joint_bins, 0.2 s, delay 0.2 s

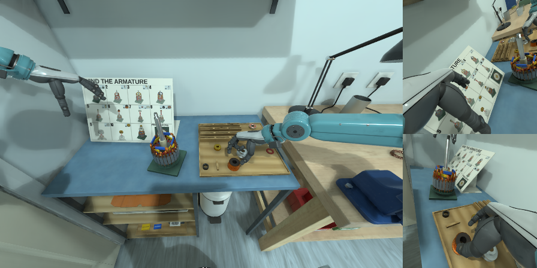R joints 115 70 -121 118 91 -29 26, 470 -216 891, -16 34 -93, 91 42 0, 32, tips 16 14 124, 15 79 125, 6 44 74. L joints 104 34 -63 39 101 -84 -39, 667 290 1067, -5 -14 -99, -68 73 -7, 96, tips 15 12 123, 21 -106 124, 4 -106 125. Torso joints 242. Base. Head -12 42. Camera 177 -17 1302, 73 -15 -67, -21 -98 0

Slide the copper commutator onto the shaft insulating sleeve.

126 128 127 127 126 130 128 86 128 128 128 128 128 128 128 128 128 128 128 128 128 128 128 128 255 128 128 128 128 128 128 128 128 128 128 128 128 128 128 128
